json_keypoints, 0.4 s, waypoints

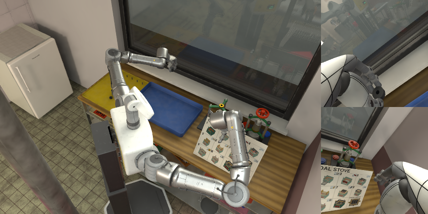R 535 -180 1253, 0 0 -100, 100 0 0, 104, tips 9 -10 133, 25 112 135, 6 113 135, -11 113 131. L 519 627 1101, 0 1 -100, -82 -57 0, 18, tips 15 -31 134, 27 -67 136, 7 -64 135, -11 -47 60. Base. Camera -85 -846 2407, 22 64 -74, 94 -33 -1
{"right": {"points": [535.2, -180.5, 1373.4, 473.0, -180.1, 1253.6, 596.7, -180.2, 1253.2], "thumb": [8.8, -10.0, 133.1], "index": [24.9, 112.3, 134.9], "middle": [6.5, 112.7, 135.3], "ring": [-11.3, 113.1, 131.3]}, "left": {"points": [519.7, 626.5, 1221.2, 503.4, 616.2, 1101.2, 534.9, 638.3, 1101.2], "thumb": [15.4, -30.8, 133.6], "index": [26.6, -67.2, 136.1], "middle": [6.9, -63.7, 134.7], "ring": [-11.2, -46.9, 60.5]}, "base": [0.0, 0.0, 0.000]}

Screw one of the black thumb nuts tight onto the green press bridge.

{"right": {"points": [532.9, -178.6, 1374.6, 470.7, -178.7, 1254.8, 594.4, -178.7, 1254.5], "thumb": [8.8, -9.9, 133.1], "middle": [6.5, 112.7, 135.4], "ring": [-11.4, 113.0, 131.4]}, "left": {"points": [517.3, 628.2, 1221.7, 507.7, 621.8, 1101.6, 526.8, 635.2, 1101.7], "thumb": [16.3, -45.7, 129.6], "index": [24.4, -55.6, 132.2], "middle": [6.6, -60.0, 133.5], "ring": [-11.1, -46.3, 60.4]}, "base": [11.1, -20.1, -0.075]}
